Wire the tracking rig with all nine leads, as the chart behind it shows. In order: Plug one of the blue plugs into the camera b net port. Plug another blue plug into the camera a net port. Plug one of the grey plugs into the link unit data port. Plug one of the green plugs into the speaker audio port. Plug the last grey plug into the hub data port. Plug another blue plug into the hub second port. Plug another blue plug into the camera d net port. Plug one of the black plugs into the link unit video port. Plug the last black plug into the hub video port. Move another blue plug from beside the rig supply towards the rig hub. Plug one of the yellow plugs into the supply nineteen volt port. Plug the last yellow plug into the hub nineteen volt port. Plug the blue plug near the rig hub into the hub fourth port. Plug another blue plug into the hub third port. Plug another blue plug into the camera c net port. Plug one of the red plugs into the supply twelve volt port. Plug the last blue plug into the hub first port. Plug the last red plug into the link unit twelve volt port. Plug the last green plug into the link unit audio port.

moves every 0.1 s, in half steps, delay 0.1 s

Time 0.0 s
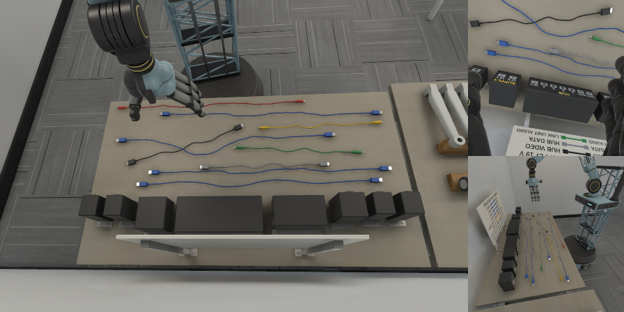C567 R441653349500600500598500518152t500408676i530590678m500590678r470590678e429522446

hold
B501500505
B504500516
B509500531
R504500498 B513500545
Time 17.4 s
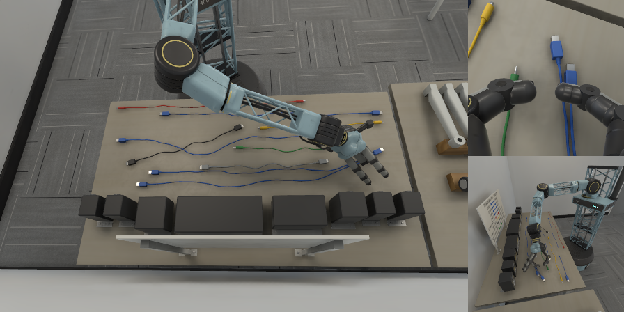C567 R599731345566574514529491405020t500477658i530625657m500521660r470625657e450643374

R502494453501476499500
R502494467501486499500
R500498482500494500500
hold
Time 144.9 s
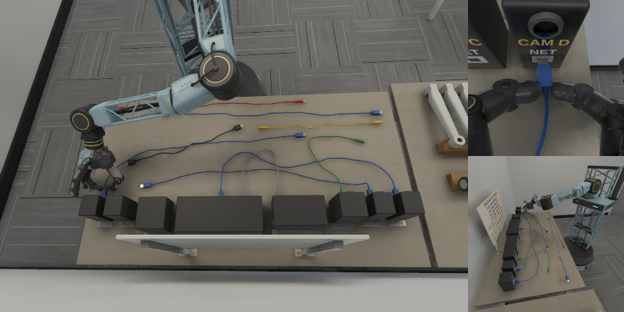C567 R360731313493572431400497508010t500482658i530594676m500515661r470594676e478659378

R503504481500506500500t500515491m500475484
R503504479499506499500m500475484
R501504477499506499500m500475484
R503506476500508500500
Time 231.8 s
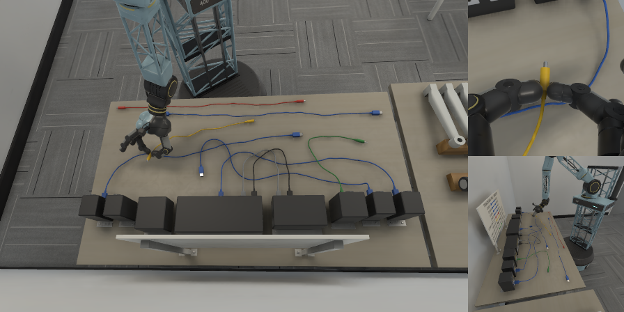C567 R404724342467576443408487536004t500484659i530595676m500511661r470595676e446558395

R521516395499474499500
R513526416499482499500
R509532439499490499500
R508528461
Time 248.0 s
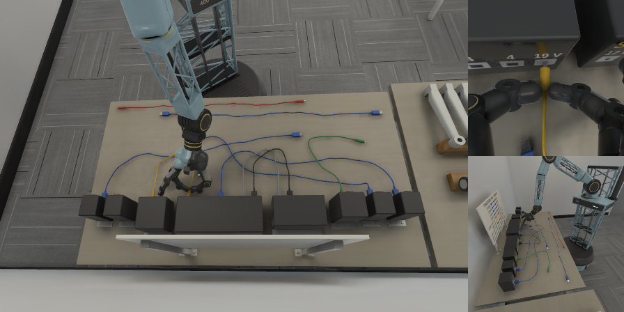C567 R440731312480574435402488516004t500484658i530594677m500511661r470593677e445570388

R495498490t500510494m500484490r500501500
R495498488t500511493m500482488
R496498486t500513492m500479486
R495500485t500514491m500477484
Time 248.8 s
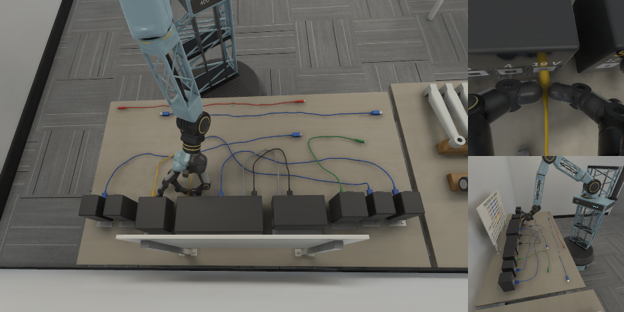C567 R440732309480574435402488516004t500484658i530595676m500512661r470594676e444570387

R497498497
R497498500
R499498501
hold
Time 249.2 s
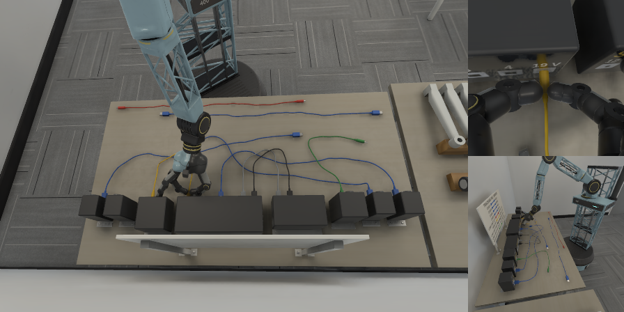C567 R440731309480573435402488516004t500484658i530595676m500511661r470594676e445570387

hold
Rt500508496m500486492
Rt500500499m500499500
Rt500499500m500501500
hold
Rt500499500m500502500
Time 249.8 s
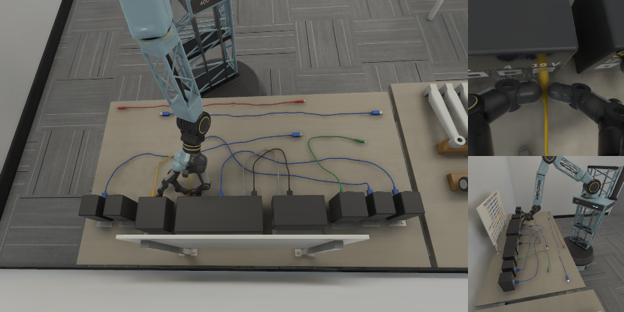C567 R440731309480573435402488516005t500483658i530595676m500512662r470594676e445570387

Rt500498500m500502500
Rt500495500i500502499m500505500r500502499
R500500500t500495500i500515492m500507499r500516492
Rt500497500i500524486m500505499r500517491
Ri500524485r500516490
Ri500516489r500512491
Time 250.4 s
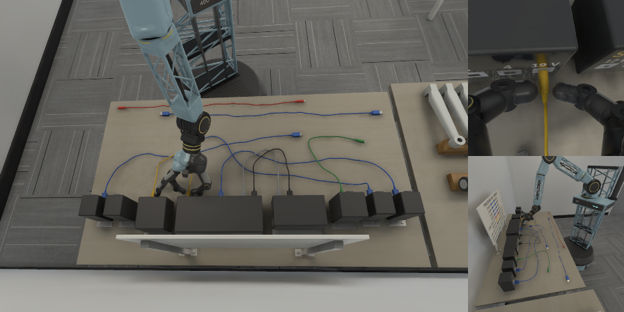C567 R440731309480573435402488516016t500479658i530607669m500518661r470607671e445570387

Ri500508494r500512490
R499504504500496503500i500503497r500510492
R496508510500492508500r500507494
R498512511502492510500t500501500
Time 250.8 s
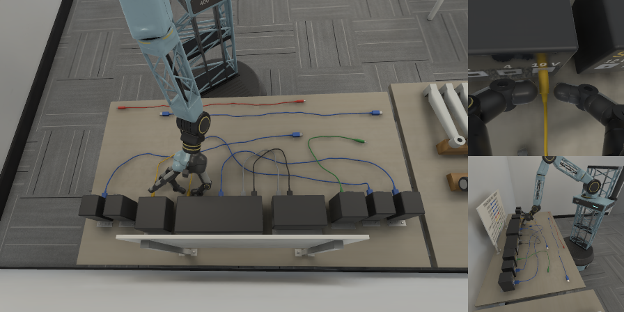C567 R439732309480573435402487515017t500479658i530623658m500519661r470621660e444571387

R500512506i500501499
R500508500i500501499
hold
hold
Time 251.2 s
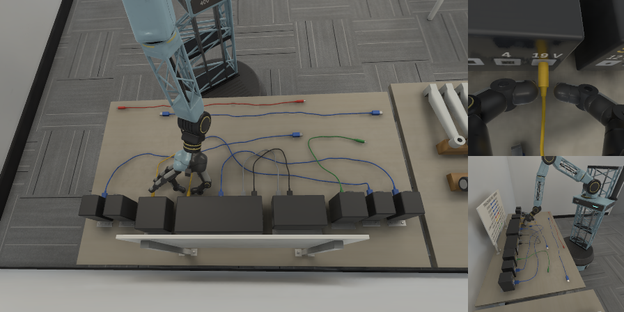C567 R439734311479573435402482511016t500479658i530624657m500519661r470624657e446572386

Rt500502500m500498500
Rt500505500m500494500
hold
Rt500499500m500494500
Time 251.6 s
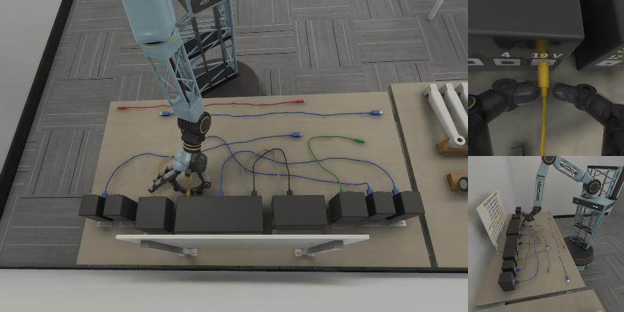C567 R439734311479573435402482511009t500482658i530624657m500515661r470624657e446572386

Rm500494499
Rm500498499
Rt500505498i500497503m500494496r500497503
Rt500509496i500493506m500489493r500494505
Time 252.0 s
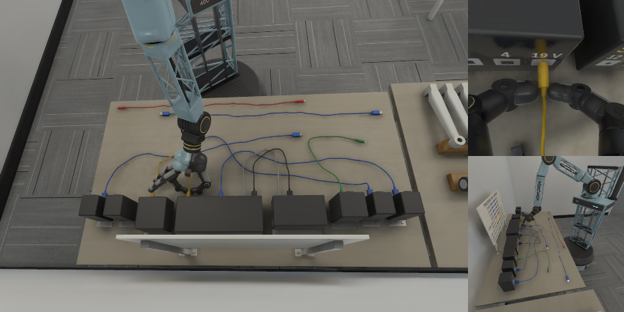C567 R439734311479573435402482511007t500480658i530624657m500511660r470624657e446572386

Ri500493506r500493506
R501498499i500492506r500492506
R500498497t500507497i500492506m500490495r500492506
R498496496i500492506r500492506
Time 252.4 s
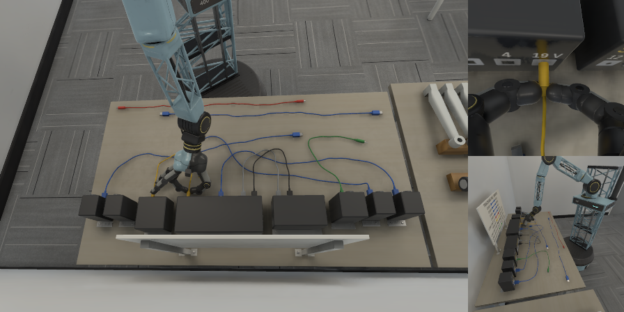C567 R439734311479573435402482511003t500484657i530616664m500509659r470616664e446572386

R500496494t500509496i500492505m500487493r500492505
R500496492t500511494i500492505m500484491r500492505
R499496486t500512493i500492505m500482489r500492505
R498498485t500513492i500492505m500480487r500492505
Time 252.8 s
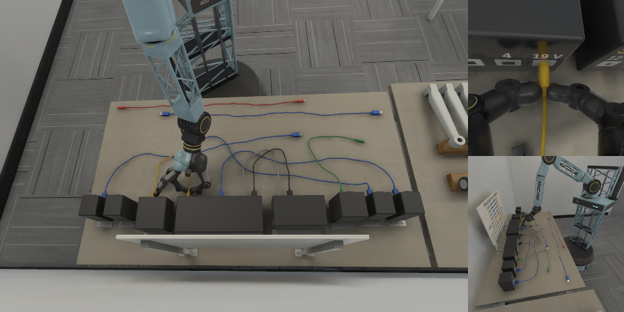C567 R439734310479573435402482511002t500484657i530606670m500510659r470607670e446572386

R498498485t500515492i500492504m500478486r500492504
R499498486i500495502r500493503
R499498486i500497501r500495502
R500498492t500514492i500496502r500497502
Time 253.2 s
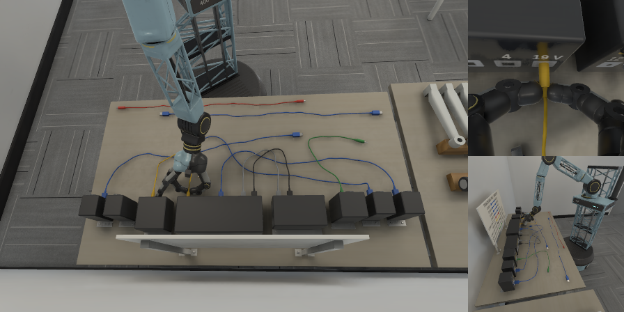C567 R439734310479573435402482511002t500485657i530598675m500510659r470597675e446572386

R500496497
hold
R500498497
hold
hold
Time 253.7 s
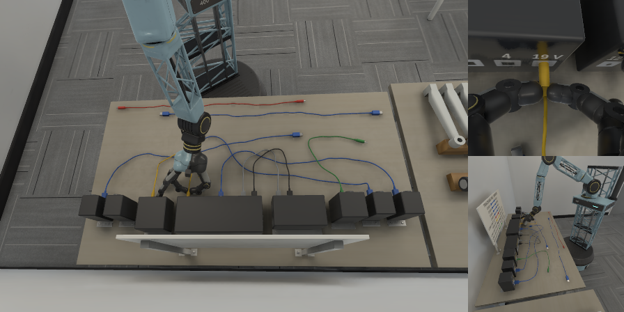C567 R439734310479573435402482511001t500485657i530596676m500510659r470595677e446572386

Rt500513492i500501499m500480487r500503498
Rt500506496i500511494m500491494r500514492
Rt500497500i500523486m500504500r500521487
Rt500494501i500519488m500509501r500516490
Rt500494501i500516489m500510501r500516489
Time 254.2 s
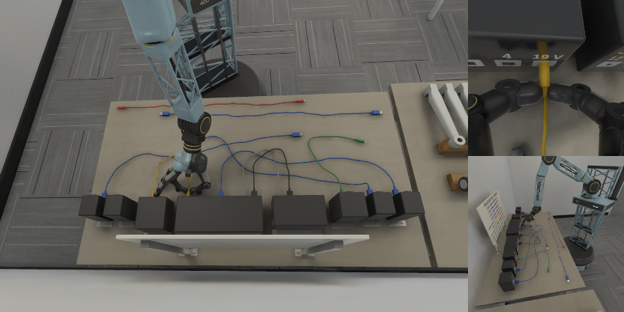C567 R439734310479573435402482511005t500484657i530611667m500512659r470610668e446572386

Rt500495501i500510491m500508501r500511491
Rt500498500m500503500r500509493
Rm500499500
R500496508t500498500i500503497m500501500r500504496
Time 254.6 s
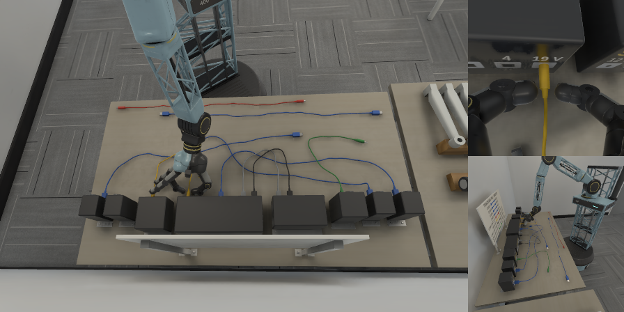C567 R439734310479573435402482511018t500479658i530620661m500520660r470622660e446572386

R503490524i500503497m500501500r500502498
R517480547t500499500i500503497
R541470568r500503497
R553456582499492499500i500503497
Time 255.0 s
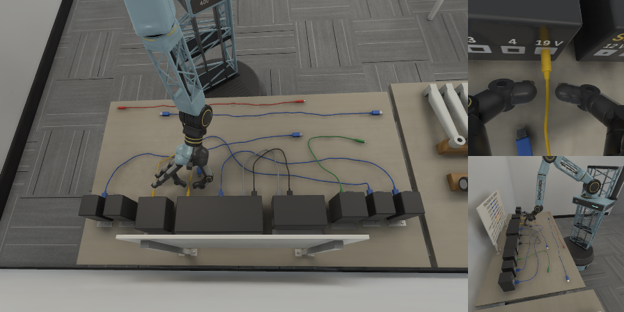C567 R442731317479573435402482511020t500477658i530618663m500521660r470622659e446569388

R546446587500482494500i500503497
R519464581500474492500i500503497
R488506567501470490500i500505496
R475536552501472490500
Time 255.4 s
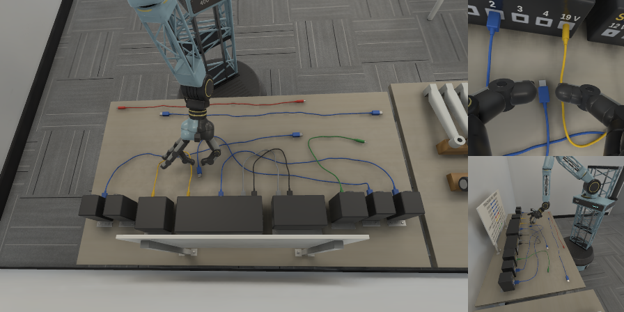C567 R449722335492573432401486497020t500477657i530616665m500521660r470622659e443558395

R475536540500480492500i500505496
R485522526500488494500i500505496
Ri500504496
R494504500
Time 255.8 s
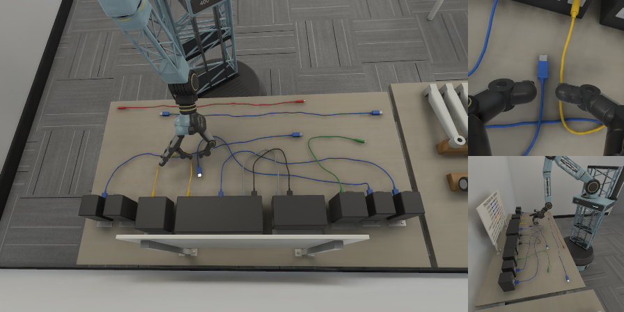C567 R445729343503573432402490485020t500477657i530621660m500521660r470622659e426564395

Ri500504496
hold
R501502499
R502508494500502500500
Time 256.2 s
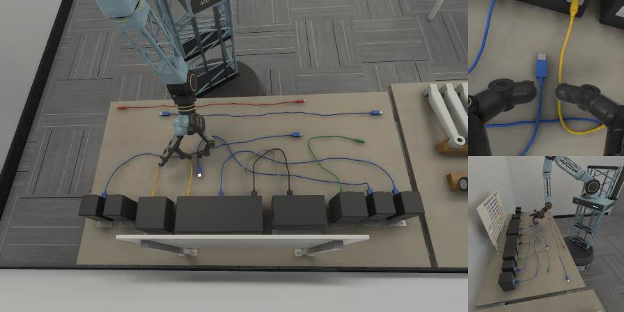C567 R445729343504573432402490484020t500477657i530621660m500521660r470622659e424564395

R503520487501506499500
R503532479501508499500e517530478
R503538479500510500500
R503538484
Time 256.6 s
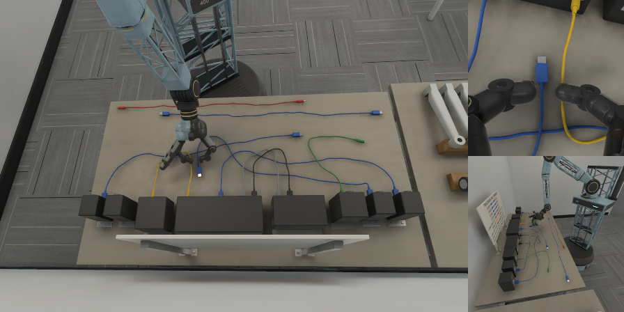C567 R445735339501574433401491490020t500477657i530621660m500521660r470622659e427570391

R502532491500504500500i500505496
R500522497
R500512500i500503497r500502498
R500510500r500502498
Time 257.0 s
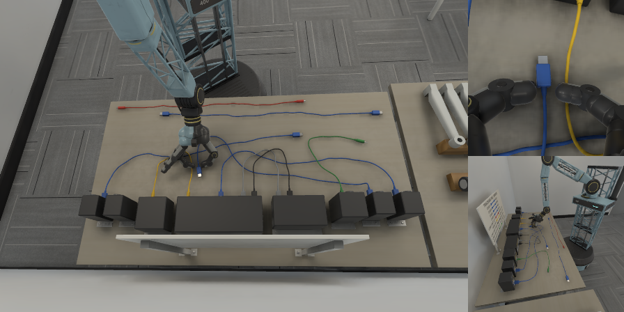C567 R446740337499574432401490491020t500477657i530625657m500521660r470624658e429575388

hold
Rt500502501m500497500r500501499
Rt500504501m500495500
hold
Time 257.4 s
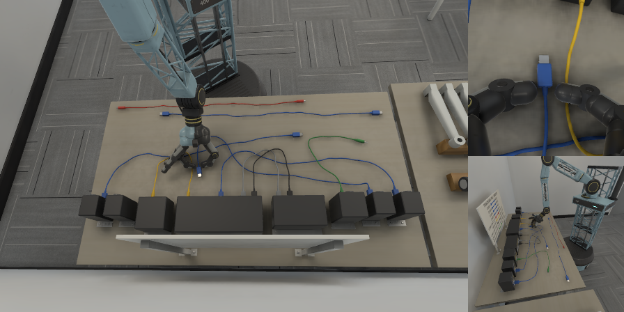C567 R446740337498574433401490491016t500479657i530625656m500519660r470624657e430575388

Rt500504500m500495500
Rt500503500m500495500
Rt500503500m500495500
Rt500500499i500499501m500497499
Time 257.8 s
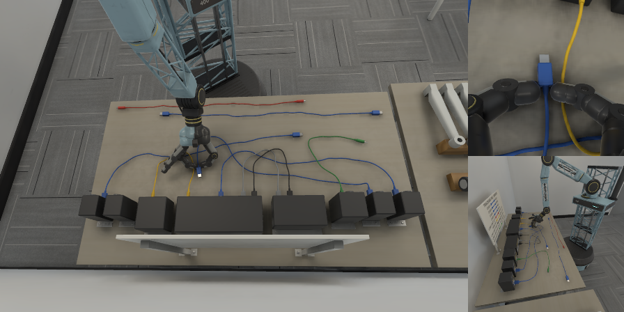C567 R446740337498574433401490491010t500482658i530625656m500515661r470624657e430575388

Rt500507496i500495505m500487493r500497502
Rt500513493i500493506m500479487r500494505
Rt500516491i500493506m500475483r500490508
Ri500492506r500489509
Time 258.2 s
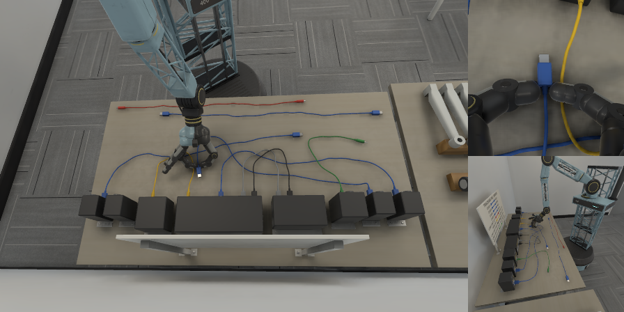C567 R446740337498574433401489492009t500482658i530620661m500514661r470623659e430575388

R500506500i500492506r500488509
R503506500t500517490i500492506m500475484r500488509
Ri500492505
R506506500i500492505r500489508
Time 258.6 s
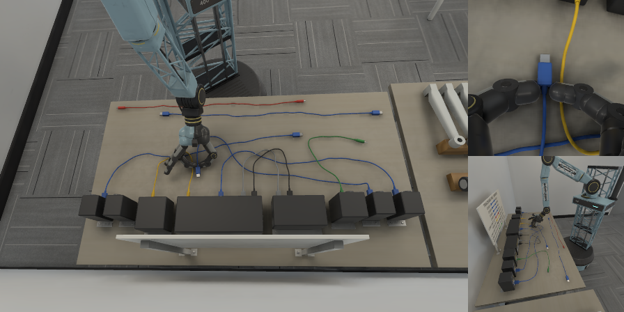C567 R445740337496574433401488492009t500482659i530611668m500514661r470619662e431575388

Ri500493504
Ri500492504m500474483
hold
Ri500494503
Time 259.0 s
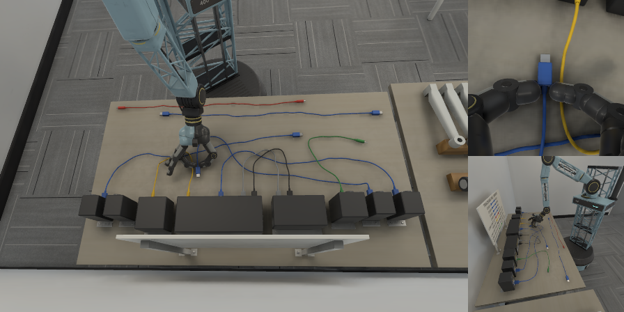C567 R445740337496574433401487492009t500482659i530600674m500514661r470617664e432574388

R506506500i500494503
R506502500
R506498500
R503494500
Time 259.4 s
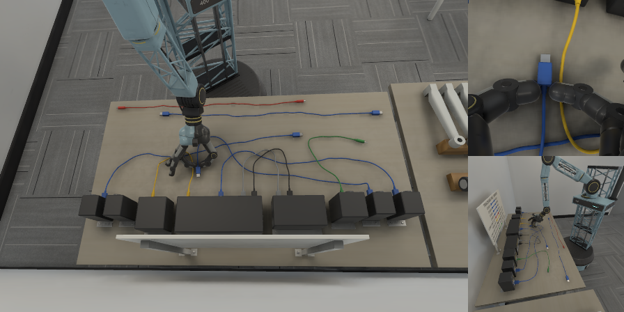C567 R445739337496574433401487492009t500482659i530595676m500513661r470614666e432574388

R501488499
R501478496
R505464486500502492500
R509448465500506492500m500475484r500503498
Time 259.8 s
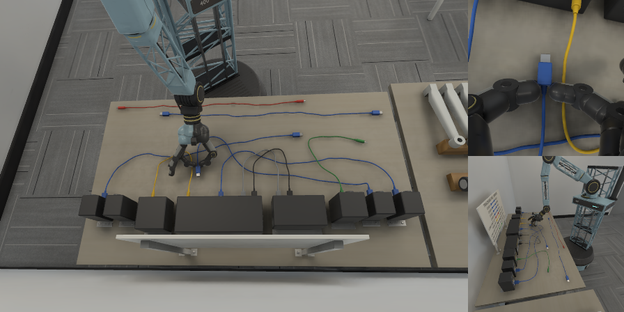C567 R446735337498574433401490492009t500482659i530595677m500513661r470604673e430571390

R514440443498512490500t500514492i500498500m500480488
R518446428498514490500t500515490i500499500m500477486
R516470431498512490500t500517489m500475484
R510514450500508494500t500518489m500474483
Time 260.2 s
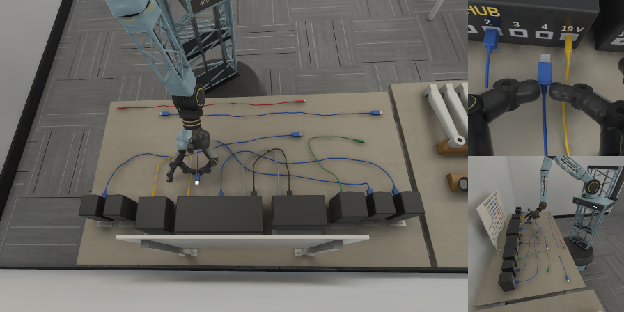C567 R449723322498573432400498502009t500482659i530593677m500513661r470603673e433562395

R501544472t500517489m500475484
R501542484
R500524492t500518489m500474483
R500508492t500517489m500475484
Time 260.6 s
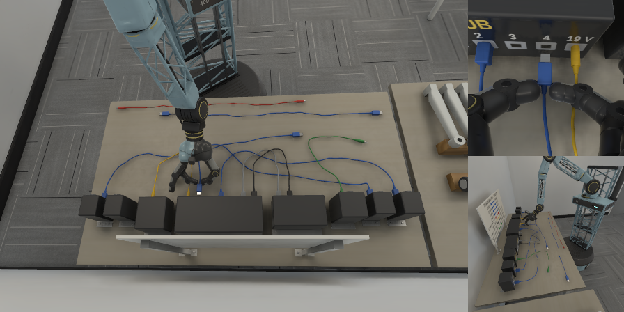C567 R449731318497573432400499503009t500482660i530594677m500513661r470603673e433568391

R501502493t500514491i500499501m500480488r500503498
R501500496t500510494i500497501m500485492r500502498
Rt500509494i500498501m500486492r500503498
Ri500500499r500505497
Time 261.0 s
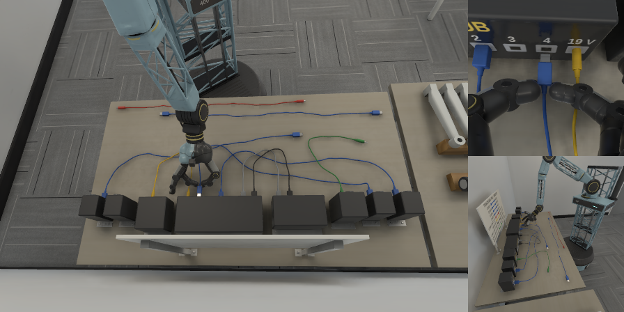C567 R450731316497573432400499503009t500482660i530591678m500513661r470601674e433570390

Ri500502499
hold
hold
hold
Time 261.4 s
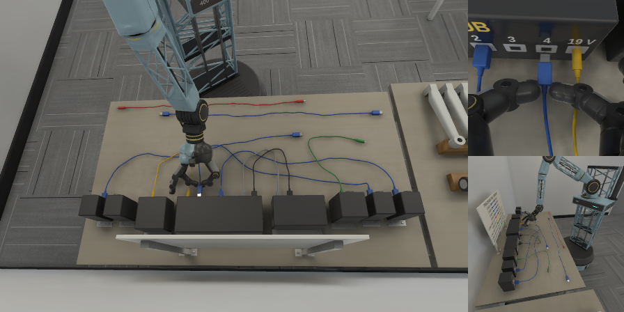C567 R450731316497573432400499503009t500482659i530593676m500514661r470607671e433570390

hold
R500500497
R498500493
R497500492
R498500493
R500500494
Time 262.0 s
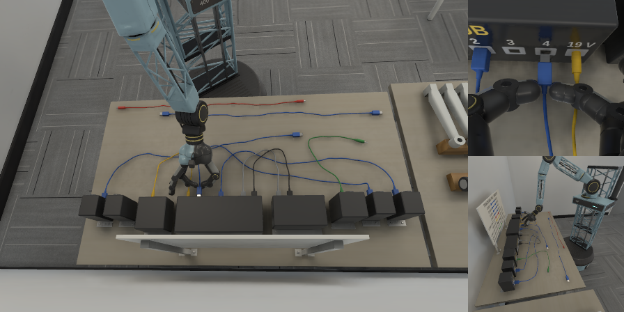C567 R449731315497573432400499503009t500482659i530593676m500514661r470607671e433570389

R500498494
R501498493
R500500492
R501500490
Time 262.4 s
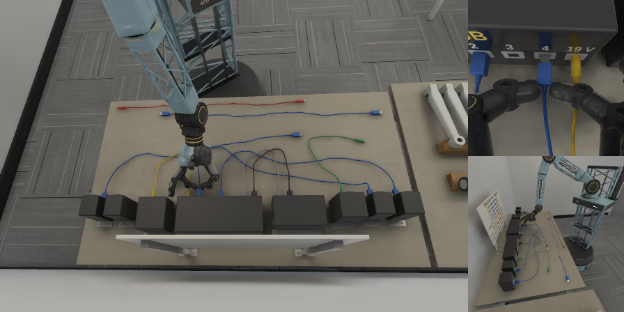C567 R449731314497573432400499503009t500482659i530593676m500514661r470607671e433570389

R499500489t500511494i500501500m500484491
R499500486499502501500t500512493m500482489
R501500487500504500500t500514492m500479487
R499500486500506500500t500515491m500477486
